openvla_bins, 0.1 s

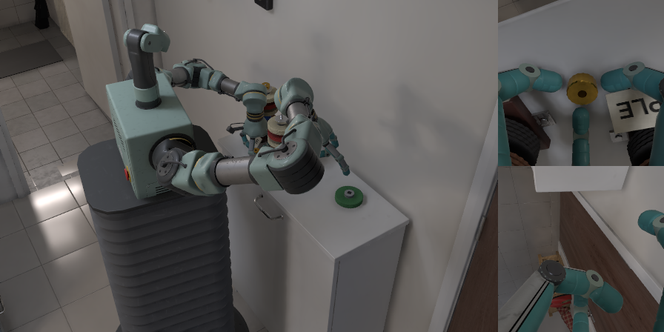R 212 -11 1548, 44 66 61, 89 -41 -19, 92, tips 0 28 100, 58 33 147, -58 33 147. L 24 -52 2090, 2 77 64, -71 -44 55, 40, tips 0 29 132, 24 -14 133, -24 -14 133. Base. Camera 1307, -2 -77 -64

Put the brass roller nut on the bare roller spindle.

128 128 128 128 128 128 165 128 128 128 128 128 128 128 128 128 128 128 128 128 128 128 64 128 128 128 128 128 128 128 128 128 128 128 128
